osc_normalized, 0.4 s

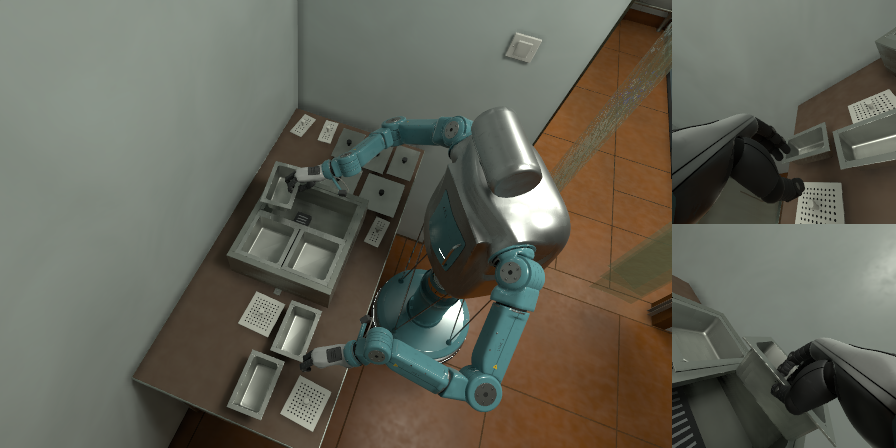R 580 -274 191, 44 -9 -89, 89 -7 44, 0, tips 19 44 121, 24 57 122, 4 53 117. L 581 330 207, 20 0 -98, -98 1 -20, 39, tips 15 -20 124, 21 -74 125, 4 -73 125. Base. Camera 663 600 1426, -14 -50 -86, -98 16 7

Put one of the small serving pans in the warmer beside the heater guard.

[0.002, 0.003, -0.024, 0.007, 0.005, -0.027, 1.00, 0.000, 0.000, 0.000, 0.000, 0.000, 0.000, 0.000, 0.000, 0.000, 0.000, 0.000, 0.000, 0.000, 0.000, 0.000, 0.19, 0.000, 0.000, 0.000, 0.000, 0.000, 0.000, 0.000, 0.000, 0.000, 0.000, 0.000, 0.000]
